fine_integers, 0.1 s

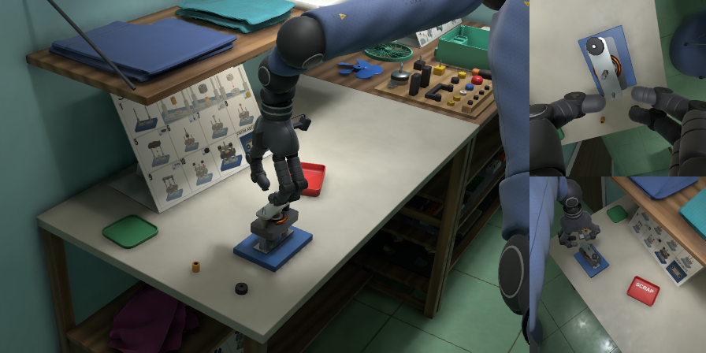R 502 -573 159, 1 1 -100, -52 85 0, 31, tips 0 -27 158, 15 26 160, -15 26 160. Base. Camera 592 629 904, -5 -86 -50, -100 4 3
50235,-57312,15912,-8423,30087,128,3071,0,-2715,15803,1517,2613,15961,-1517,2599,16011,0,0,0

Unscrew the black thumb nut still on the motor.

47822,-61632,16897,-6182,30680,-59,3084,0,-2735,15808,1517,2623,15952,-1517,2609,16002,0,-6,-3
